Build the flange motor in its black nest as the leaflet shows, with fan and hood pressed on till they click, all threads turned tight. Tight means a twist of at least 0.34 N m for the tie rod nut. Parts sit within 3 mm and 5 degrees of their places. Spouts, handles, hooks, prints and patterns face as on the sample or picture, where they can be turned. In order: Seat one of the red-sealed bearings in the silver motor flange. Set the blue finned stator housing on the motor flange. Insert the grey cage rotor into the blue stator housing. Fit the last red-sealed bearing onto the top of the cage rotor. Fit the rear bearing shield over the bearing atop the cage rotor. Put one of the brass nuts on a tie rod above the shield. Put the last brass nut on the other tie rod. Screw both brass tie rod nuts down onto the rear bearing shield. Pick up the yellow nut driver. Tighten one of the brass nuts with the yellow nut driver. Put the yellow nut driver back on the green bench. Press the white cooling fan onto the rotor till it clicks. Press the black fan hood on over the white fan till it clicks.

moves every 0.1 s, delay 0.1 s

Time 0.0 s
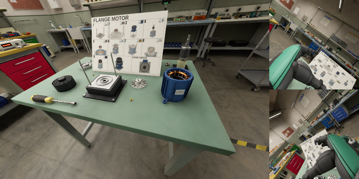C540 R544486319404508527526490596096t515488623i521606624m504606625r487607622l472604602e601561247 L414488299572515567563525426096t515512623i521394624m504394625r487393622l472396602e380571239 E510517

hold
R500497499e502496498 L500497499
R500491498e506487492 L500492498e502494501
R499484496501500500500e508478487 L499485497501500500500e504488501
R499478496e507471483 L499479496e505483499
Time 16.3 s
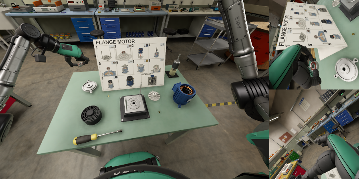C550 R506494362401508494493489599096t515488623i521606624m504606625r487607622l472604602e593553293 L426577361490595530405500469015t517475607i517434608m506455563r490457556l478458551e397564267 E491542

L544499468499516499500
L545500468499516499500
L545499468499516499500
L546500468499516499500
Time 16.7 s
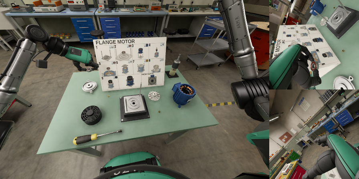C550 R506494362401508494493489599096t515488623i521606624m504606625r487607622l472604602e593553293 L444577347497595531400500492015t517475607i517434608m506455563r490457556l478458551e397568264 E491542

L546500468499516499500
L545501469499517499500
L545502470500517500500
L544506472500516500500
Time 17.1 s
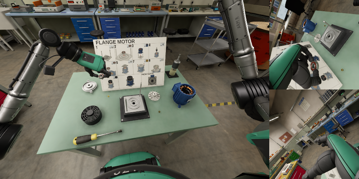C550 R506494362401508494493489599096t515488623i521606624m504606625r487607622l472604602e593553293 L461577335504595531401500513015t517475607i517434608m506455563r490457556l478458551e400571265 E491542

L543510476499516499500t499496498
L542517480499516499500i501506498
L542523484500516500500t499498498i501504498m500500501
L541529487500516500500m500501502r500501502l501501501
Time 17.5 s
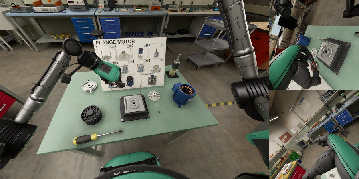C550 R506494362401508494493489599096t515488623i521606624m504606625r487607622l472604602e593553293 L479583325511595529407500536015t517475607i517433608m506455563r490457556l478458551e406575267 E491542

L540533490499515499500m500501503l501501502
L537532492499514499500i501505498r500501502
L531529494500512500500t500497499i501506498m500500501
L519526496501508500500m500500499r500500499l500500499
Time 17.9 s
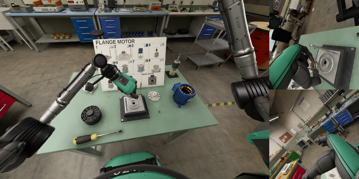C550 R506494362401508494493489599096t515488623i521606624m504606625r487607622l472604602e593553293 L497598321517595524418500557015t517475607i518433608m506456566r490458559l479459553e418580269 E491542

L509522498t500496498i501507497m500499498r500499498
L502519499500501499500l500499498
L500516500t500497498i501506498
L499509500t499499499i500504499l500500501
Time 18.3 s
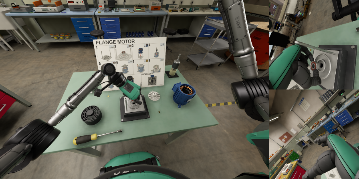C550 R506494362401508494493489599096t515488623i521606624m504606625r487607622l472604602e593553293 L500606321519595524420501559015t517475607i518434608m506455564r490457557l478458551e420582268 E491542

L500503500m500501502r500501502
Ll501501502
Lm500501503r500501502l501501502
hold
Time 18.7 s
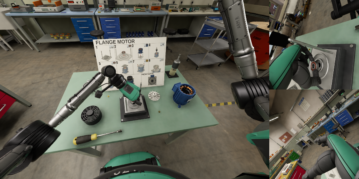C550 R506494362401508494493489599096t515488623i521606624m504606625r487607622l472604602e593553293 L500607321519595524420501559015t517475607i517434608m506456567r490459559l479460554e419583267 E491542

hold
hold
L500498499
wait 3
L499501499501500501500
L499502497
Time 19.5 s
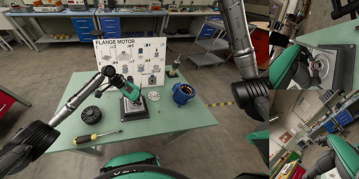C550 R506494362401508494493489599096t515488623i521606624m504606625r487607622l472604602e593553293 L499607320519595524420501559015t517475607i517434608m506456567r490459559l479460554e419583267 E491542

L499502496502500501500
L499502497502500501500
hold
L500500499
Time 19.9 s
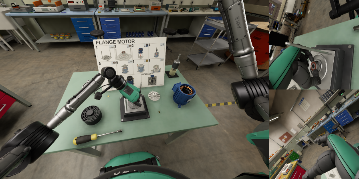C550 R506494362401508494493489599096t515488623i521606624m504606625r487607622l472604602e593553293 L499608319517595527420498559015t517475607i517434608m506456567r490459559l479460554e418583266 E491542

hold
hold
L500500500500500501500
L500500500500500502500
L501500500501500502500
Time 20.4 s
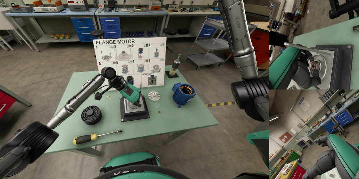C550 R506494362401508494493489599096t515488623i521606624m504606625r487607622l472604602e593553293 L499608319516595527420497559015t517475607i517434608m506456567r490459559l479460554e418583267 E491542

L501501500501500502500
L500502500
L500502500500500501500
hold
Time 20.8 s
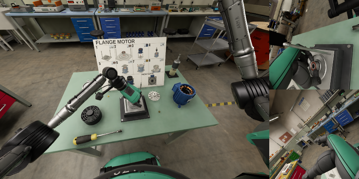C550 R506494362401508494493489599096t515488623i521606624m504606625r487607622l472604602e593553293 L499609319514595528420495559015t517475607i517434608m506456567r490459559l479460554e419583267 E491542

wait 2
Lt500499499i500502499
Lt500501500i500501500
Li500499500
Lt500502500i500498500
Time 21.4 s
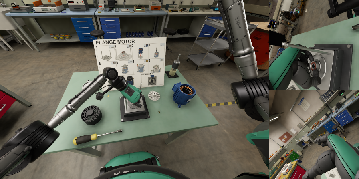C550 R506494362401508494493489599096t515488623i521606624m504606625r487607622l472604602e593553293 L499609319514595528420495559015t517475607i517434609m506456567r490459559l479460554e419583267 E491542

Lt500503500i500497500
Lt499503500i499496500
Lt500501500i500496500m500500503r500500502l500500502
Li500497499m500500505r500500503l500502503
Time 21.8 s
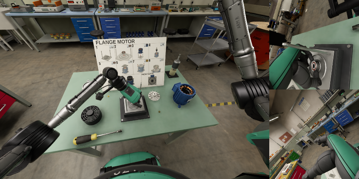C550 R506494362401508494493489599096t515488623i521606624m504606625r487607622l472604602e593553293 L499609319514595528420495559020t516478607i517430609m506456567r490459559l479460554e419583267 E491542

Li500499499m500500505r500500504
Lt500500499m500500504l500501503
hold
Lr500500502
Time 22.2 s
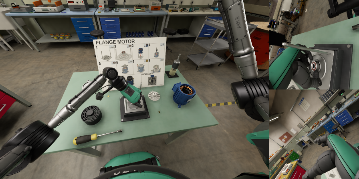C550 R506494362401508494493489599096t515488623i521606624m504606625r487607622l472604602e593553293 L499609319514595528420495559021t517478607i517428608m506456573r490459563l478462558e419583267 E491542

Lm500500501l500500501
L500499500500500499500
L500496501499500498500r500501501
L500493503498500497500
L500492504498500496500
L500494502
